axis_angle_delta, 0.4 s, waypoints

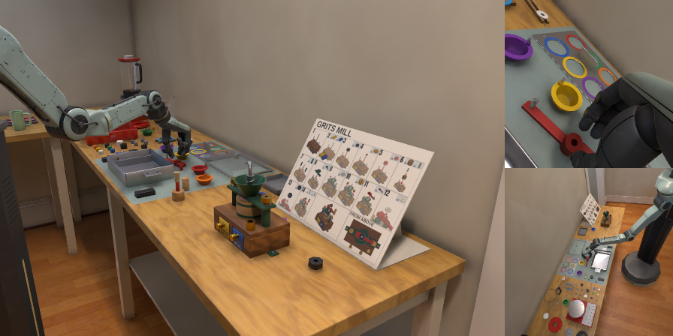R 646 -434 834, 0 0 -100, 67 -74 0, 28, tips 20 34 147, 30 81 149, 8 81 149, -13 48 78. Base. Camera -983 -520 1327, 94 -13 -33, -13 -99 0

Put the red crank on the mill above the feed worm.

position: 0.4 -0.1 -0.3; rotation: 0.49 -0.11 0.86 1.2; gripper: 4.0; thumb: -0.1 -0.7 0.1; index: 0.1 0.6 0.1; middle: 0.0 0.5 0.1; ring: 0.0 0.0 0.1
base: 0.0 0.0 0.0
